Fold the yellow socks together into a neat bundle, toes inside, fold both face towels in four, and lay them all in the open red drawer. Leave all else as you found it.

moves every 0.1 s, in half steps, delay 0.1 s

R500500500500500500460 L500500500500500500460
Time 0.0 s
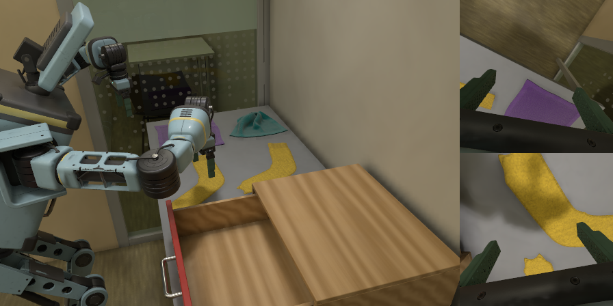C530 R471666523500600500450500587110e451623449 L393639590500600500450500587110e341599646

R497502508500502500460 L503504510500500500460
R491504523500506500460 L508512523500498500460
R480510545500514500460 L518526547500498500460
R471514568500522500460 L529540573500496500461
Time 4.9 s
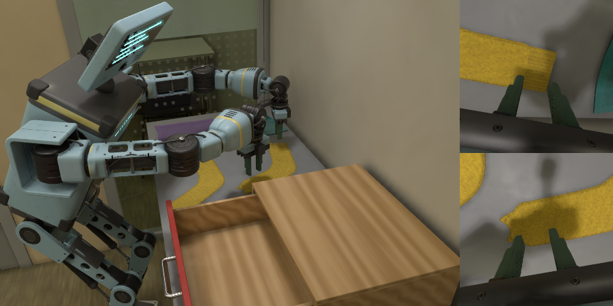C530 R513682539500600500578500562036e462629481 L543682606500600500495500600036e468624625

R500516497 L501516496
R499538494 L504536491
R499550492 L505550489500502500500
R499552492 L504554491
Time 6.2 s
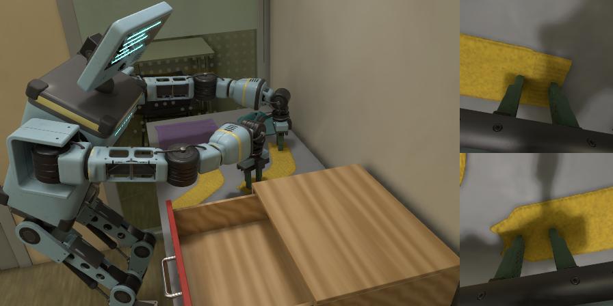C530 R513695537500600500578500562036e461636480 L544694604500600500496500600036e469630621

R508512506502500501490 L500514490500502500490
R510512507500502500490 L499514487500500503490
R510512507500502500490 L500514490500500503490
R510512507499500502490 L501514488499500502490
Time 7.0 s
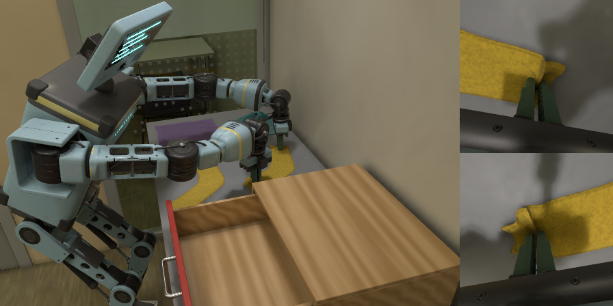C530 R515695539500600500579500562004e460636485 L544694600501600500496500600007e470630619

L500510500
hold
hold
R501490498 L500492500
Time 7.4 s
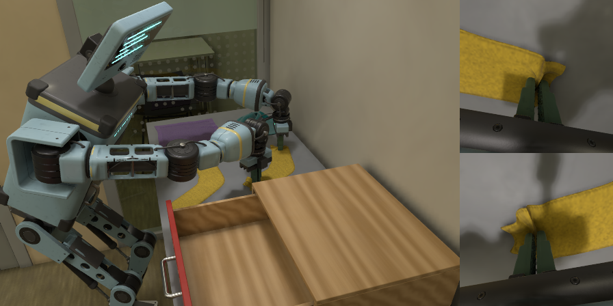C530 R515695539500600500579500562004e460636485 L544694600500600500496500600006e470630619

R500470500 L500470500
R496440502 L496440502
R489416505 L490416503
R479410509 L479412509
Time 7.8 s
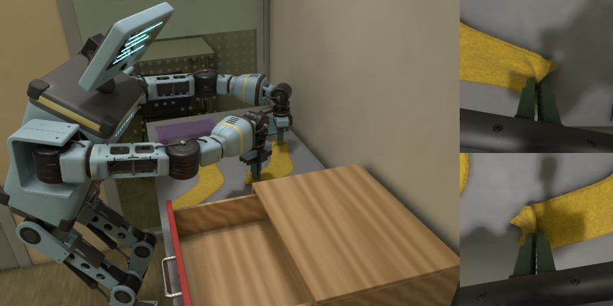C530 R514683539500600500579500562004e461630483 L543682601500600500496500600006e469624623

R471420513e505458486 L472420514
R473442513 L473440513
R481462509 L480462508
R491484506 L490484503
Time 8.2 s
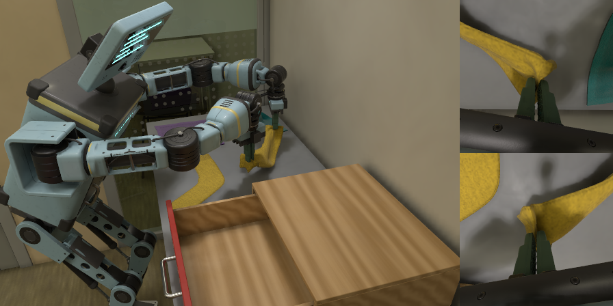C530 R509669542500600500579500562004e462624481 L538669603500600500496500600006e465618631

hold
R500500500
hold
hold
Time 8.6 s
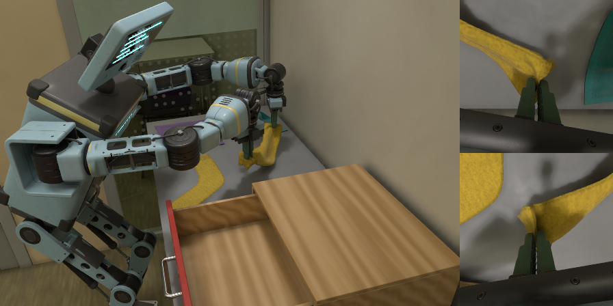C530 R509669542500600500579500562004e462623481 L537668603500600500496500600006e465618631

hold
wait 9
Re501484498
Re501470498
Re500466497
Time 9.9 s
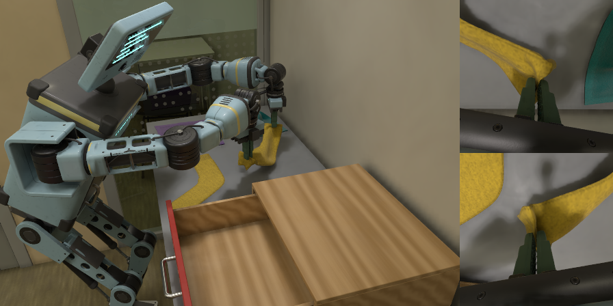C530 R509669542500600500579500562004e462620481 L538668603500600500496500600006e465618631

Re498464499
Re499468502
Re498468503
L499500502
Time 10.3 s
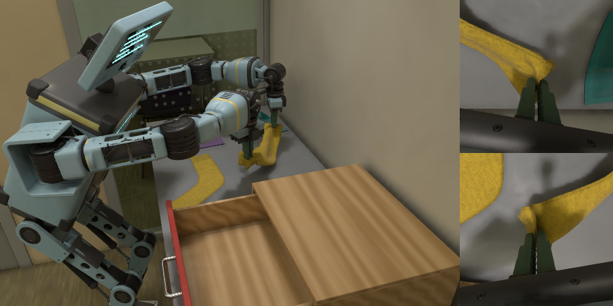C530 R509669542500600500579500562004e462613481 L537668603500600500496500600006e465618631

hold
hold
hold
hold
R490502490500498500500e502488484 L486500492500498500500
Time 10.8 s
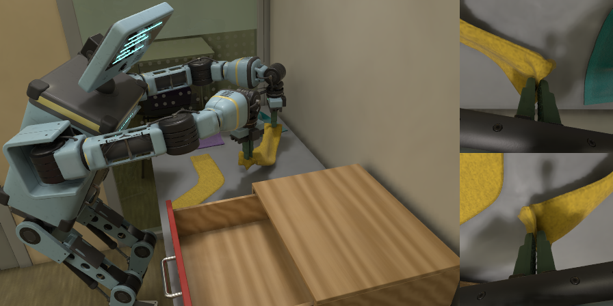C530 R509669542500600500579500562004e461612481 L537668603500600500496500600006e465618631

R479502478500494500500e504486464 L468500479500494500500
R465500463500490500500 L441498465498490499500
R452500448500486500500 L421500452498486499500
R445500440500484500500 L407500445500484500500
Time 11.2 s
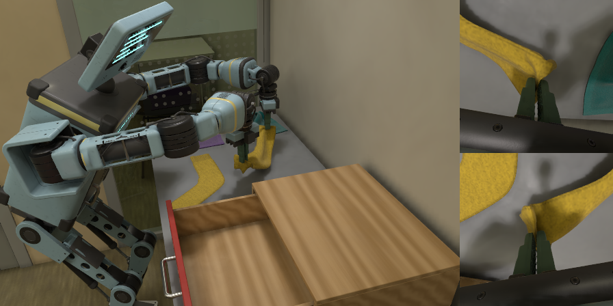C530 R503669536500600500575500566004e462610473 L528668598500600500491500600006e462617636

R443500436500484503500 L402498441500482500500
R441500435500482503500e488488417 L400498440499482502500e482494524
R440500437499482502500e485486422 L402500441499484502500e486494519
R438504443499484502500e483492431 L401502446500484500500e488498516
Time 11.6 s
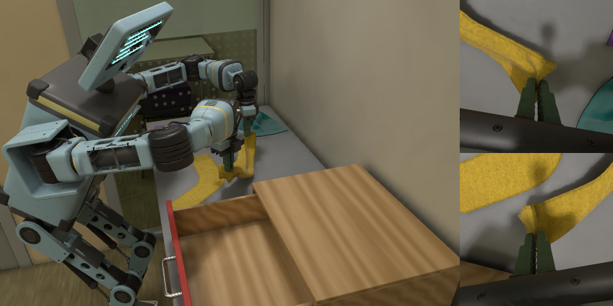C530 R489669521500600500564500576004e459607449 L504668584501600500477500597006e456617645

R439508451499486502500 L404506455499486502500e489500515
R435516470499490502500e486504455 L412514471499490502500e488500513
R431526487e492502474 L418524487
R433532501500498500500 L426532500499498502500
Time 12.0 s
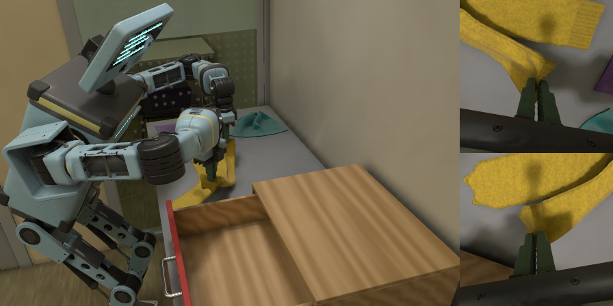C530 R475672513500600500559500581004e456607439 L485671577501600500469500595006e453617649

R434542506 L431542510499498502495
R441542509 L441542507
R449546510 L448546507
R455546507 L455546507
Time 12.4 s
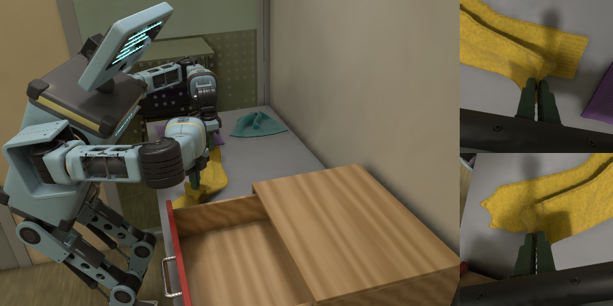C530 R461682515500600500558500581004e457611440 L471681579501600500468501595006e449622654

R461544506 L461544506
R466540505e506518509 L468540504
R475536504e505514511 L475536504
R483526503 L482526504
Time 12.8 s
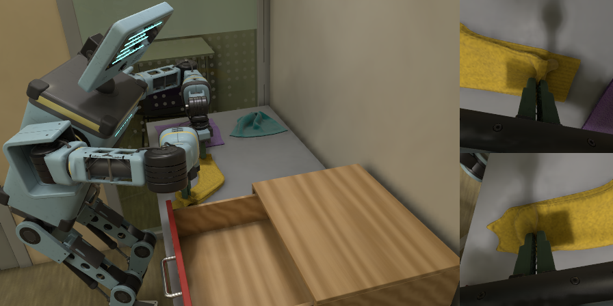C530 R454691516500600500558500581004e458616442 L464690580501600500468501595004e446626656

R489516502 L489518502
R494508501 L494508501
hold
L500500500
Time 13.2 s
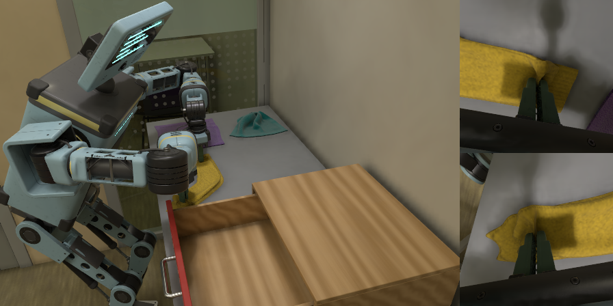C530 R453693516500600500558500581004e459617442 L462692581501600499468501595004e446627656

R500500500
hold
R500500500500500500540 L500500500500500500540
L500500500500500500540
L500500500500500500540
hold
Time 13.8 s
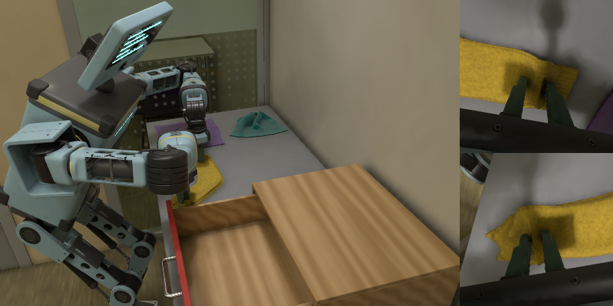C530 R453693516500600500558500581032e459617442 L462692581501600499469501595041e446627656

hold
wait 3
L500498500
R500498500
R500496500 L500496500
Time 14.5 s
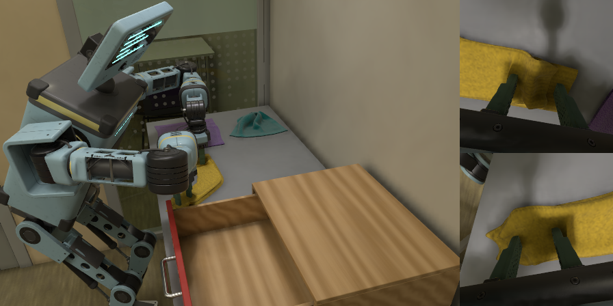C530 R453693516500600500558500581044e459617442 L462692581501600499469501595052e446627656

R500494500 L500496500
R500492500 L500492500
R500478500 L500478500
R501464498 L502462494502502501500
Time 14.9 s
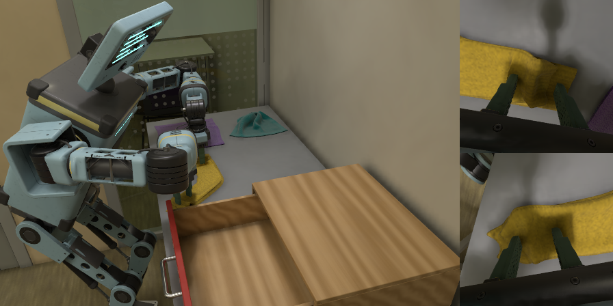C530 R453692516500600500558500581044e458616442 L462690581500600500468501595052e446626656

R501452491 L507448480502508501500e521472481
R502450484 L511444461500516500500e536468464
R504456471 L518454431500528500500e557474438
R507464460 L524470406500540500500e572484414
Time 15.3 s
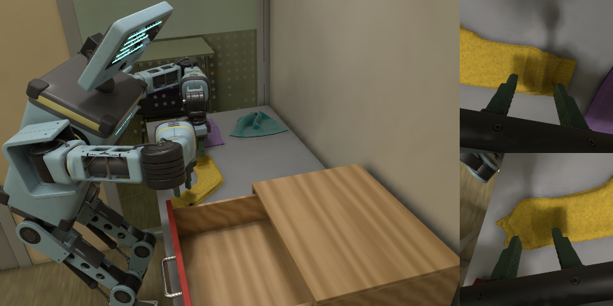C530 R453681514500600500558500581044e456610437 L464679575500600500477500597052e454620649

R508468454502500501500 L529486392500546500500e573494400
R507472453 L527504391500546500500e564502391
R509474457 L526524400500542500500e550512400
R506478465 L522538415500536500500e537518415
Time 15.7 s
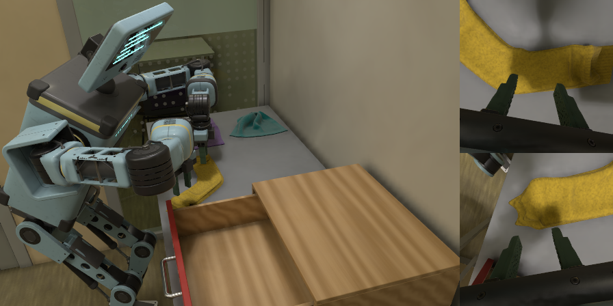C530 R455674504500600501558500581044e450606427 L470678551500600501511499599052e468620626

R505486476 L515540442500524500500
R503490485 L509530467498514499500
L505514486498506499500
hold
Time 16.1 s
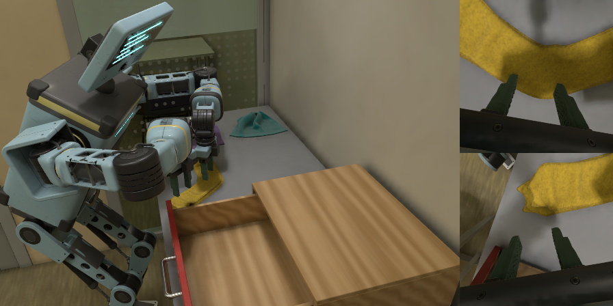C530 R456672499500600500558500581044e448606423 L472684541500600501527499596052e471623617

L500502500
hold
hold
hold
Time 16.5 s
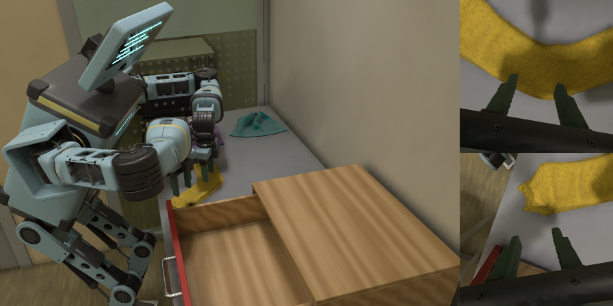C530 R456671499500600500558500581044e448606423 L472685540500600501527499596052e471624617

L496510502500502500500
L493530503499502502500
L493538503499502502500
L495534504
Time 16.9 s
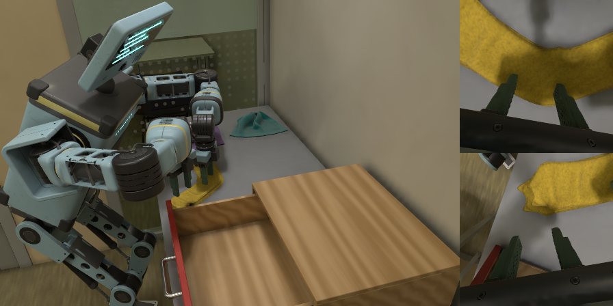C530 R456671499500600500558500581044e448606423 L471690540500600500528500596052e471627617

L496524502
L497514500
L498508499
L500508500
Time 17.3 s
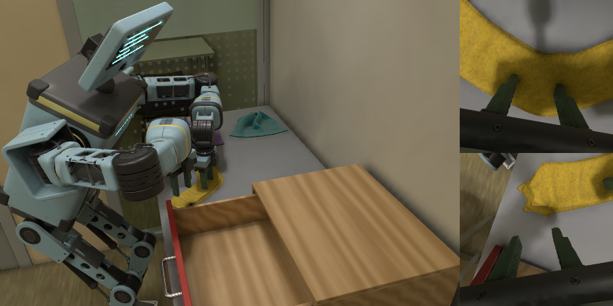C530 R456671499500600500558500581044e448606423 L471694541500600500528500596052e470629618

hold
L500506500
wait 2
L498506499500500500490
L500506497500500500490
L500506497500500500490
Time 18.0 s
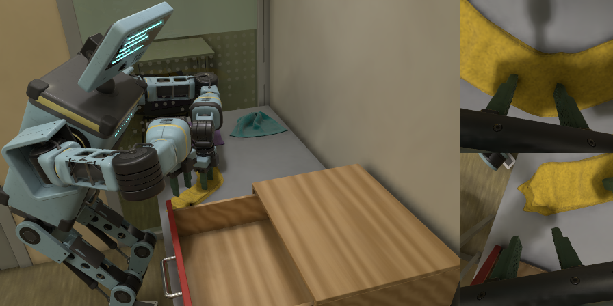C530 R456671499500600500558500581044e448606423 L471694540500600500529500596043e471629617

L500506497500500500490
L500506497500500500490
L500506497500500500490
L498506496500500500490
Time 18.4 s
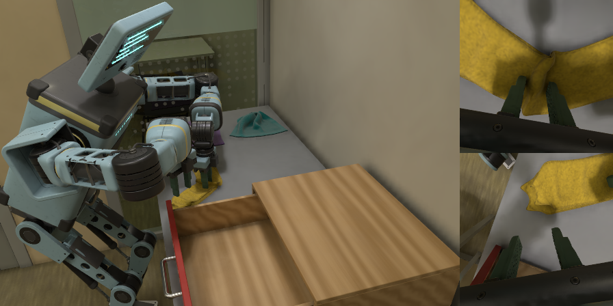C530 R456671499500600500558500581044e448606423 L471694540500600500529500596025e471629617

L498506496499500502490
L498504499499500502490
L500502500500500500493
L500502500500500500494
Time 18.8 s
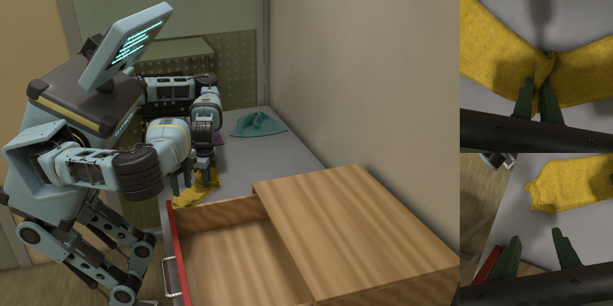C530 R456671499500600500558500581044e448606423 L470694539500600499529501596008e471629616

hold
hold
L502488504
L505468511
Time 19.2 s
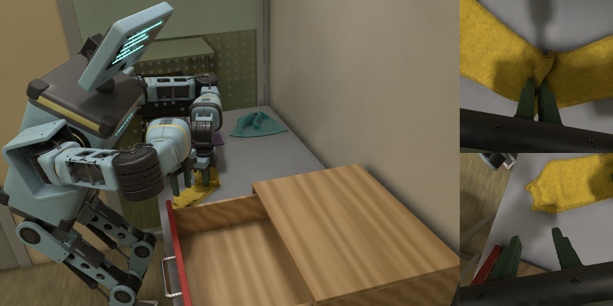C530 R456671499500600500558500581044e448606423 L470693539500600499529501596007e471629617

L508442516
L509422519
L511410523503498500500
L512408528
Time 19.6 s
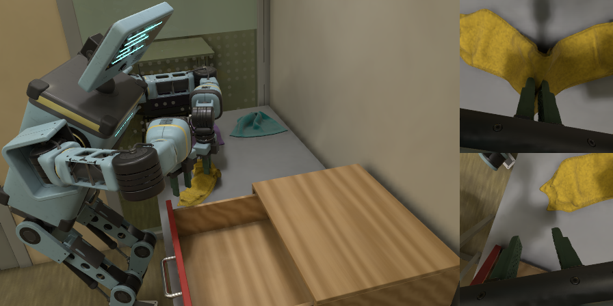C530 R456671499500600500558500581044e448606423 L472677544500600500528500596007e470621621

L515416538500494500500e483450537
L520428551500490500500
L526442566500484500500
L530456578502478501500
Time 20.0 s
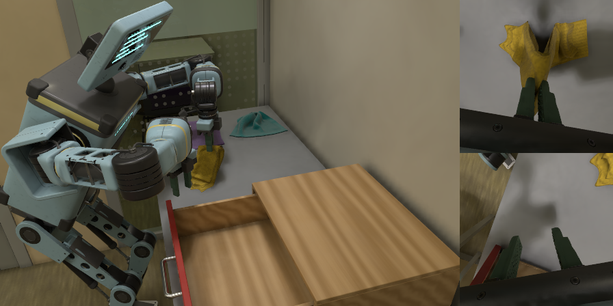C530 R456671499500600500558500581044e448605423 L476661554500600500521500598007e465612631

L532462585502476501500
L534462586500476500500
L534462586500476500500
L532462585500476500500e458490551
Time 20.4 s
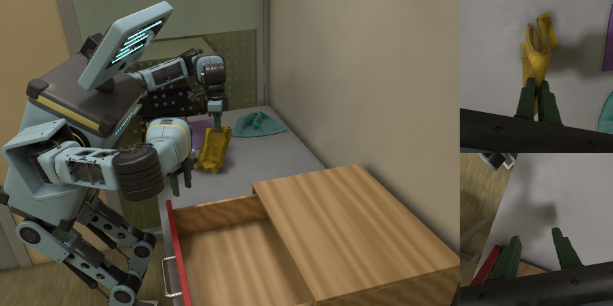C530 R456671499500600500558500581044e448605423 L484652573500600500503500600007e456611645

L532462585502476501500e459488547
L532464585502476501500e464488536
L532464582501476498500
L528466577501478498500
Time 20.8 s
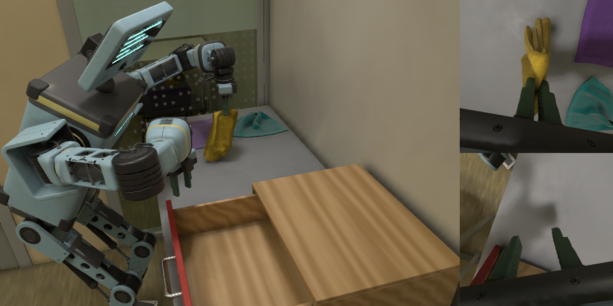C530 R456671499500600500558500581044e448606423 L491644592500600500485500599007e448608653

L522474558502484501500
L515484538502490501500
L507492517
hold
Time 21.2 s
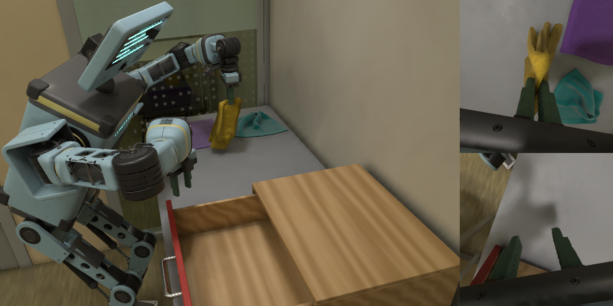C530 R456671499500600500558500581044e448606423 L494640601499600500477500597007e445608656

hold
hold
hold
L500500500500498500500
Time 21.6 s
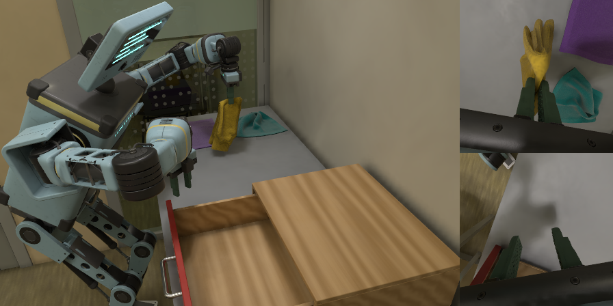C530 R456671499500600500558500581044e448606423 L494640601500600500477500597007e445608656

hold
hold
hold
hold
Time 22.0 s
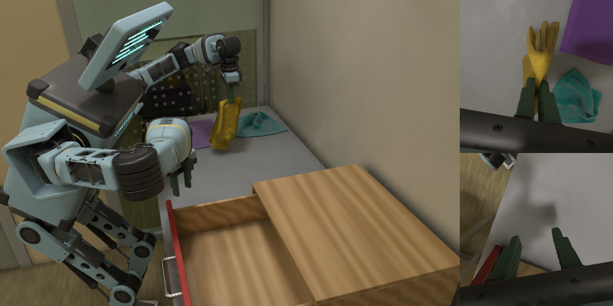C530 R456671499500600500558500581044e448606423 L494640601500600500476500597007e445608656

hold
hold
hold
hold
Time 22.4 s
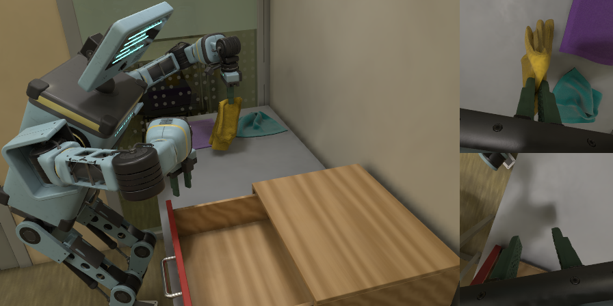C530 R456671499500600500558500581044e448606423 L494640601500600500476500597007e445608656

L501508491
L504518481504500501500
L509530464509500501500
L512538452509500501500
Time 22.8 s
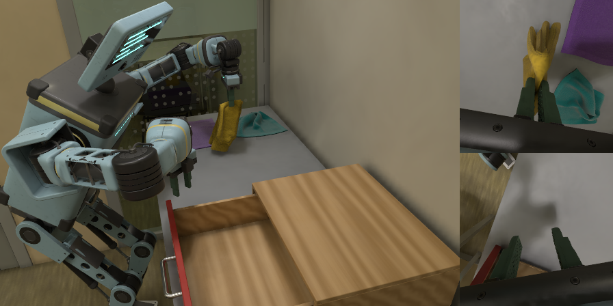C530 R456671499500600500558500581044e448606423 L495644596499600504476496597007e448608653

L514542443510500503500
L515542439513500502500e548500444
L514542436515500503500e550500435
L517540436513500502500e545500434
